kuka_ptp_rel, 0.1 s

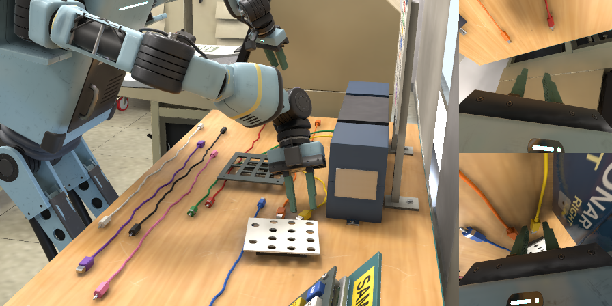R joints 105 25 -107 73 -123 83 -30, 620 -269 26, 24 -49 -84, 97 4 26, 29. L joints 138 70 -122 127 -118 89 -66, 447 414 177, 29 42 -86, -82 57 0, 32. Torso joints 428. Base. Camera 756 -1400 528, -23 92 -33, 97 25 0

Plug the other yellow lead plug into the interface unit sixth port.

R: PTP_REL {A1 -0.28, A2 -0.13, A3 -0.05, A4 -0.56, A5 -0.07, A6 -0.39, A7 -0.20}
L: PTP_REL {A1 -0.04, A2 -0.18, A3 0.02, A4 -0.12, A5 0.06, A6 -0.01, A7 0.05}
